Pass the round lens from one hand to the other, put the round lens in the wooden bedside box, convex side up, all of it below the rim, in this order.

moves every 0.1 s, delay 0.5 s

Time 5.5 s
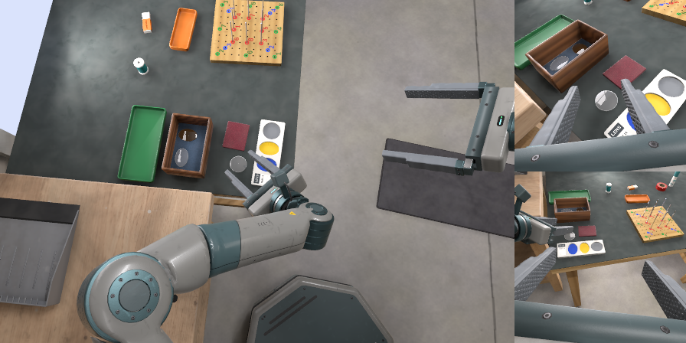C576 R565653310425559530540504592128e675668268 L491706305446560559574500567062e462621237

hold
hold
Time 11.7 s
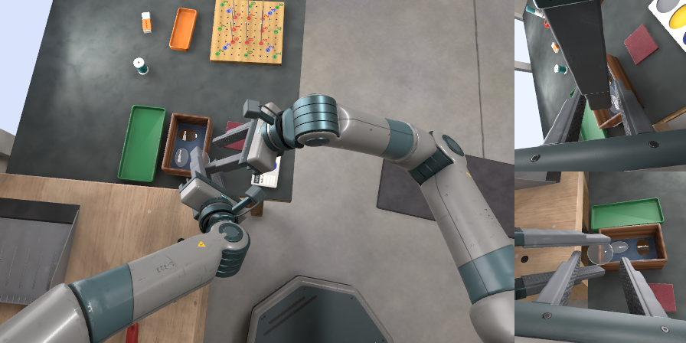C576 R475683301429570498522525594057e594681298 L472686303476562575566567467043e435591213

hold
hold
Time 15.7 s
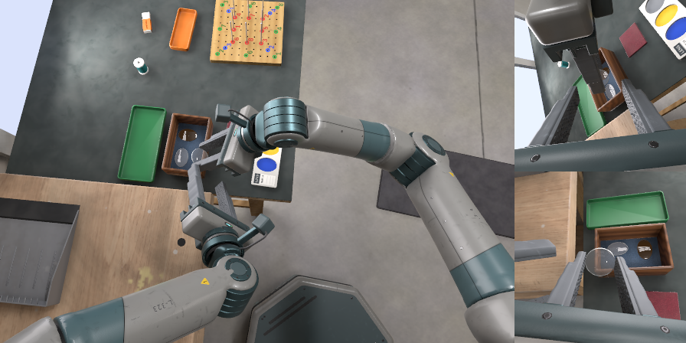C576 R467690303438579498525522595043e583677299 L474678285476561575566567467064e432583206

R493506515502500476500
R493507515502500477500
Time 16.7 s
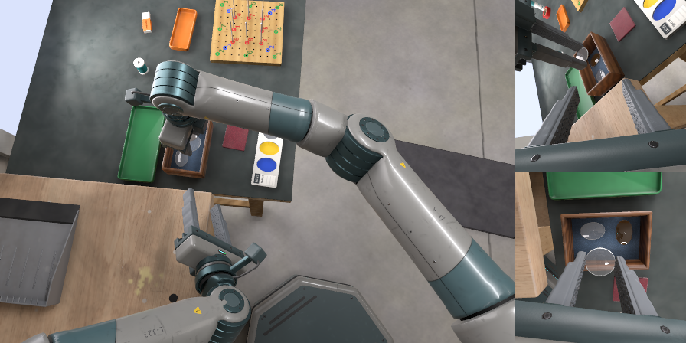C576 R461698315495600499529502596043e545650295 L472683278476562575567567467064e428587205

hold
hold
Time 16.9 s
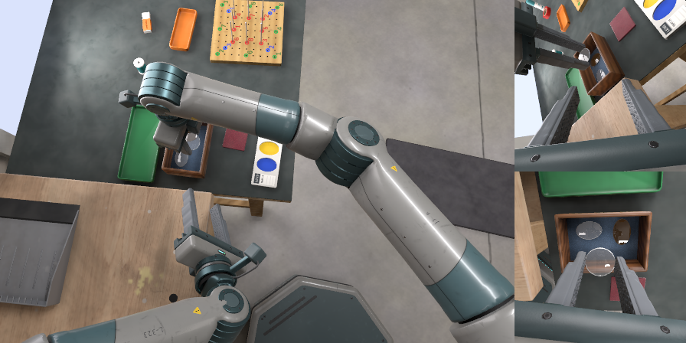C576 R461701316499600500529501596043e542650293 L472683278476562575567567467064e428586205

hold
hold
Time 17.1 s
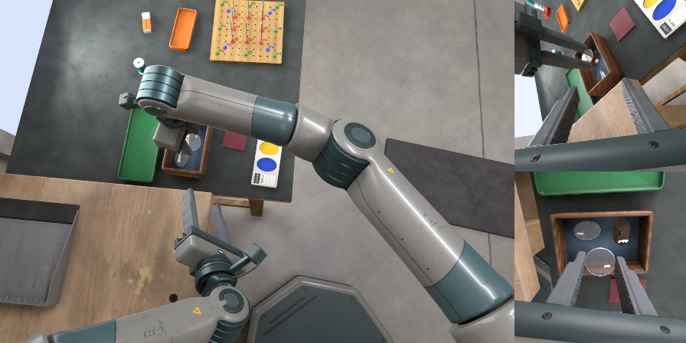C576 R461703316500600500529500596043e542650293 L472683278476562575567567467064e428586205

L501499500
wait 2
R502510499
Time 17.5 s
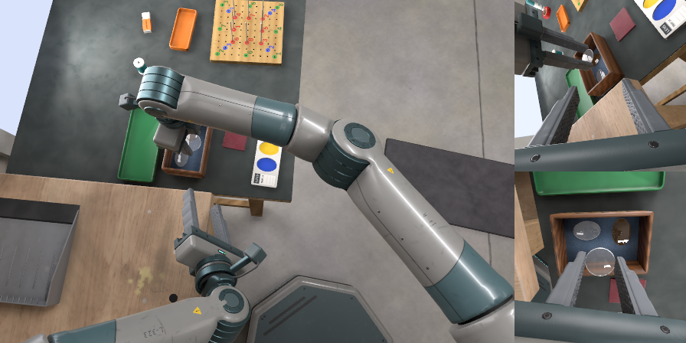C576 R461703316500600500529500596043e542650293 L472683278476562575567567467064e428586204

R502521499
R502530499
R501533499
R501530499
R501527499
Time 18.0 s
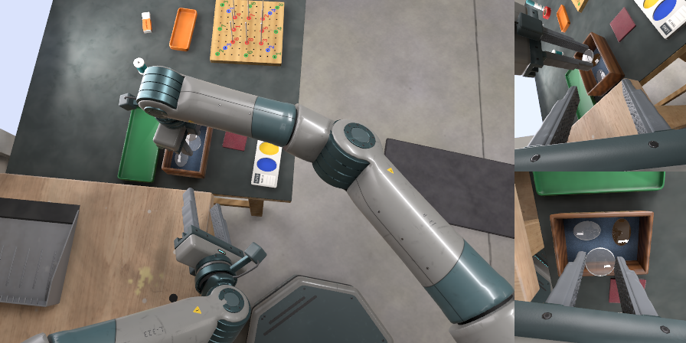C576 R461703316500600500529500596043e542650293 L472683278476562575567567467064e428586205

R501522499
R501516499
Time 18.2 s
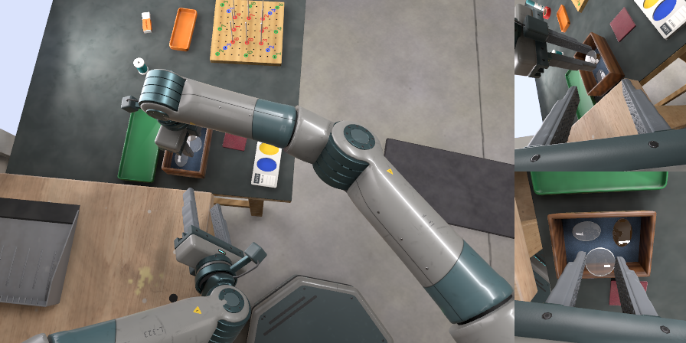C576 R461708316500600500529500596043e542653293 L472683278476562575567567467064e428586205

R501510499
R501505499
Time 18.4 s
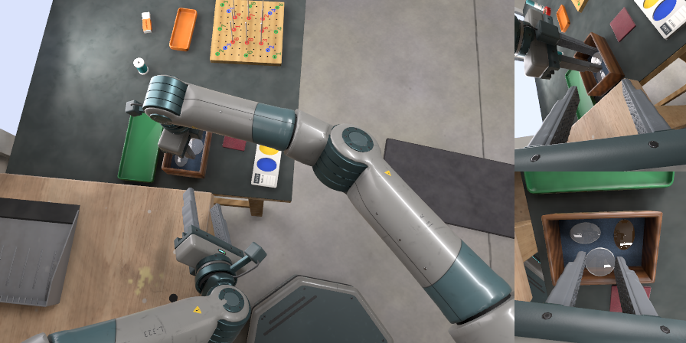C576 R461713316500600500529500596043e542655292 L472683278476562575567567467064e428586205

hold
hold
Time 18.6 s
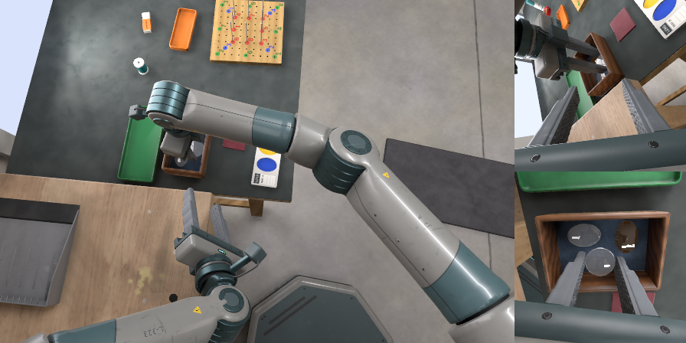C576 R461717316500600500529500596043e542657291 L472683278476562575567567467064e428586205

L501500500
R501499499500500500510
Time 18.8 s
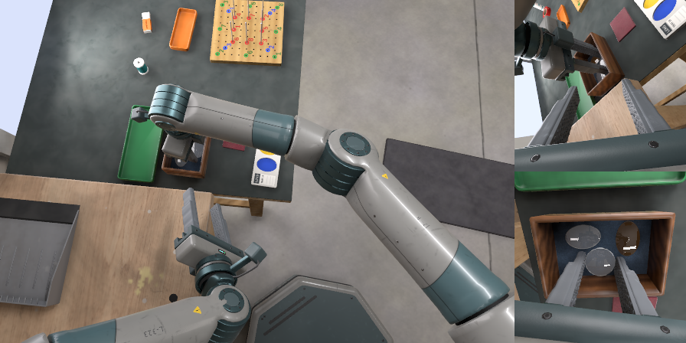C576 R461719316500600500529500596043e543658291 L472683278476562575567567467064e428586205

R501499499500500500506
L501499499
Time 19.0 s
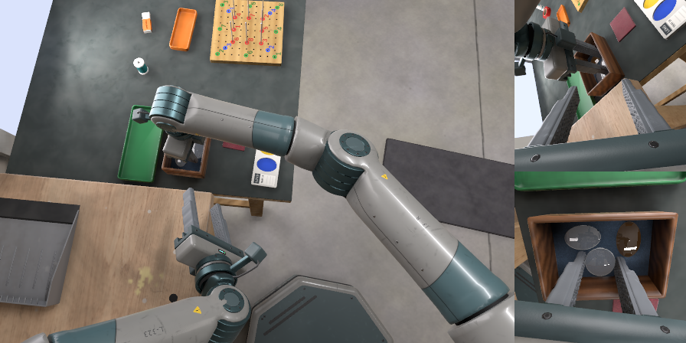C576 R461719316500600500529500596043e543658291 L472683278476562575567567467064e428586205

hold
R501498499
R501493499
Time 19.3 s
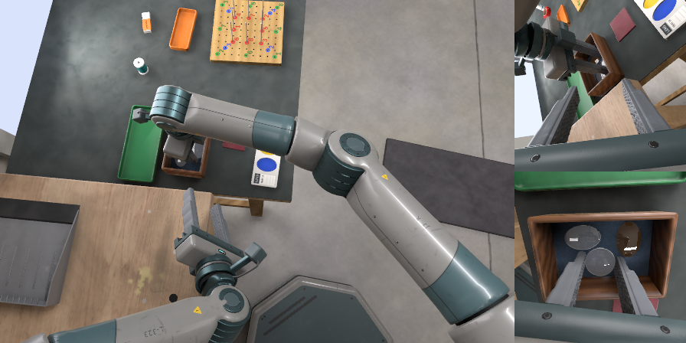C576 R461719316500600500529500596043e543658291 L472683278476562575567567467064e428587205

R501486499
R501476500e496492500
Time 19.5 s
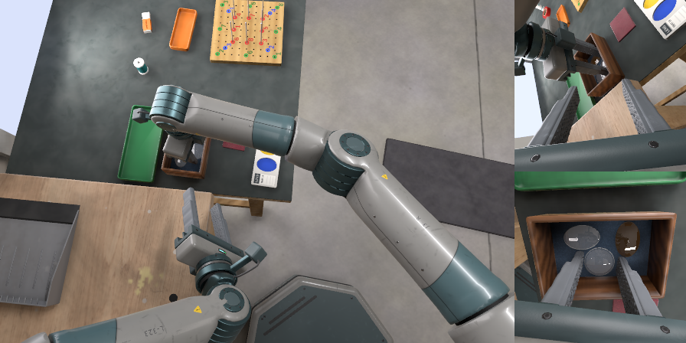C576 R461719316500600500529500596049e543658291 L472683278476562575567567467064e428587205

R501468499
R501459499
R501453499501500501531
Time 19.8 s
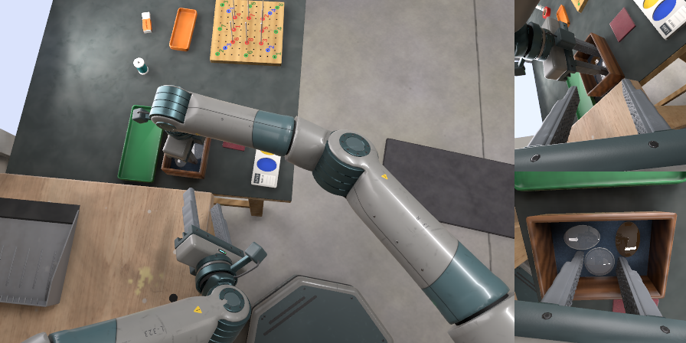C576 R461719316500600500529500596049e543658291 L472683278476562575567567467064e428587205

R503450498504500505500
R506451496508500509500e526487518
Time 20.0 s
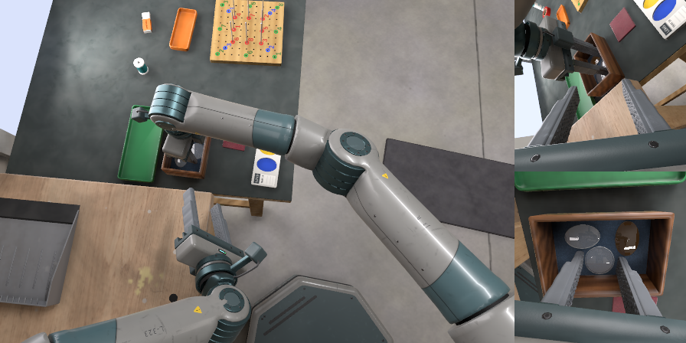C576 R461717316500600500529500596049e543658291 L472683278476562575567567467064e428587205

R508457495511500514500e539492523
R509464493513500516500e544498522
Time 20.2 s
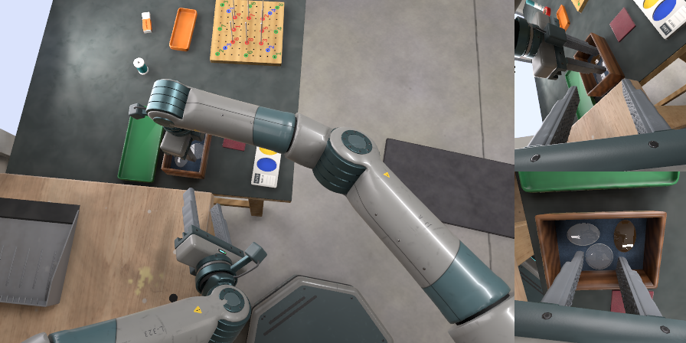C576 R461711316500600500529500596049e542655292 L472683278476562575567567467064e428587205

R509471492513500517500
R509475492513500517500
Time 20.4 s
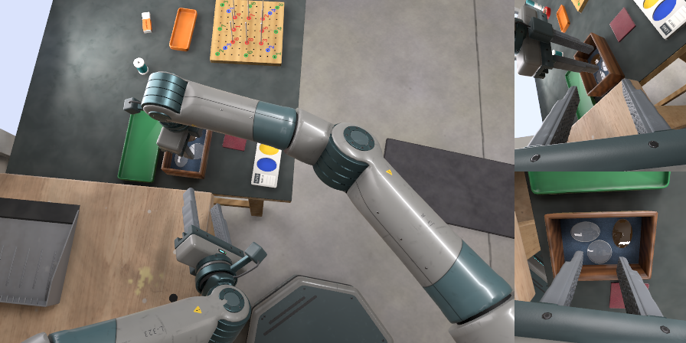C576 R461703316498600501529499596080e543652293 L472683278476562575567567467064e428587205

R507479493511500514500
R506482494509500512500
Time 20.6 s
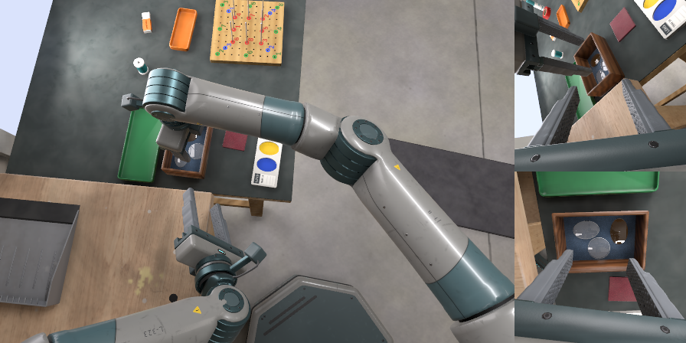C576 R462696315492599507529496595080e549650297 L472683278476562575567567467064e428587205

R504487495
R502493497503500504500
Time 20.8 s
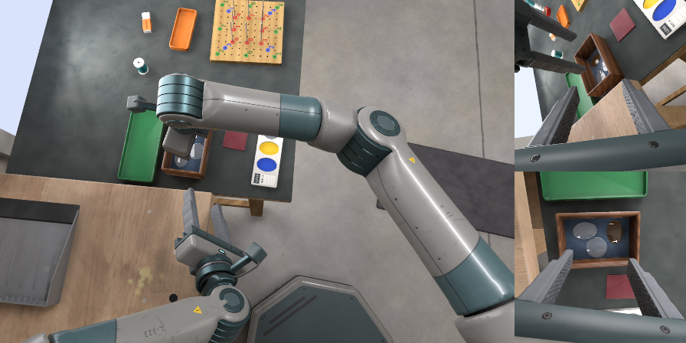C576 R463691314483597514530491595080e556651301 L472683278476562575567567467064e428587205

hold
hold
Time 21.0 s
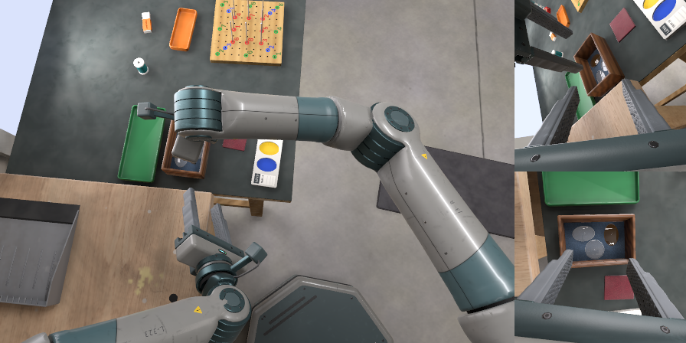C576 R464688314475594521531488594080e562652303 L472683278476562575567567467064e428587205

hold
hold
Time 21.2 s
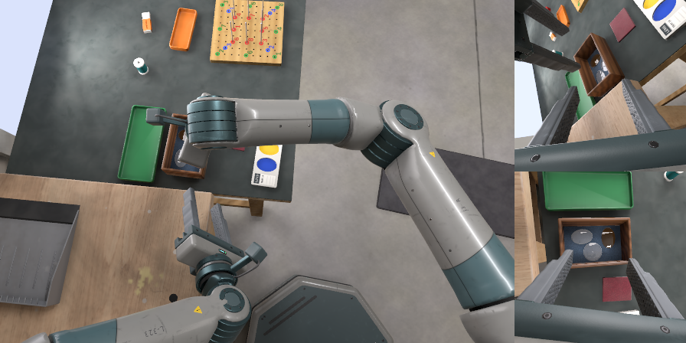C576 R465686313469592525532485594080e565653304 L472683278476562575567567467064e428587205

hold
hold
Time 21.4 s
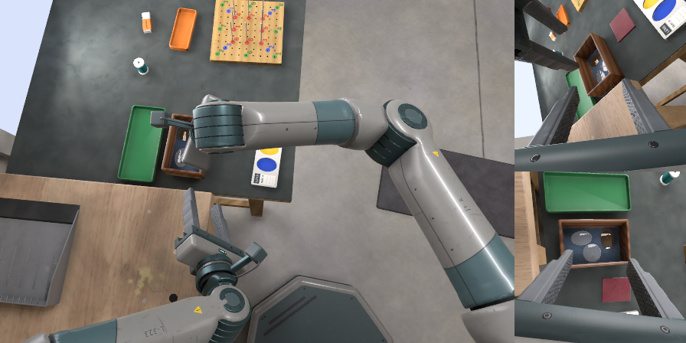C576 R465685313469591525532485594080e566653304 L472683278476562575567567467064e428587205

R501499499
hold
